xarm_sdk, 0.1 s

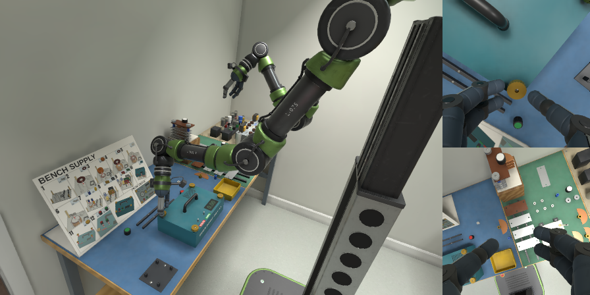R 534 -266 1243, 37 -4 -93, -26 -96 -6, 42, tips 0 -30 145, 12 29 147, -12 29 146. L 539 251 913, 1 -1 -100, -50 86 -1, 28, tips 0 23 145, 12 -22 146, -12 -22 147. Base. Camera 85 817 1556, 35 -82 -46, -90 -43 9
right.set_servo_cartesian([534.3, -266.5, 1242.6, -176.2, -21.6, -16.3])
right.set_gripper_position(281)
right.move_thumb(0.0, -29.9, 145.3)
right.move_index(11.5, 29.0, 146.9)
right.move_middle(-11.5, 28.9, 146.4)
left.set_servo_cartesian([539.2, 251.4, 913.3, -179.4, 0.3, -149.8])
left.set_gripper_position(189)
left.move_thumb(0.0, 22.8, 145.2)
left.move_index(11.5, -22.2, 146.3)
left.move_middle(-11.5, -22.3, 147.1)
base.move(0.0, 0.0, 0.0)

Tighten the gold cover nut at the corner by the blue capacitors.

right.set_servo_cartesian([534.1, -266.2, 1242.8, -176.2, -21.5, -16.3])
right.move_thumb(0.0, -30.1, 145.3)
right.move_index(11.5, 28.7, 146.9)
right.move_middle(-11.5, 28.6, 146.2)
left.set_servo_cartesian([542.2, 252.2, 907.5, -179.1, -0.1, -112.5])
left.move_thumb(0.0, 22.9, 145.2)
left.move_index(11.5, -21.6, 146.7)
left.move_middle(-11.5, -22.5, 147.1)
base.move(0.0, 0.1, 0.0)
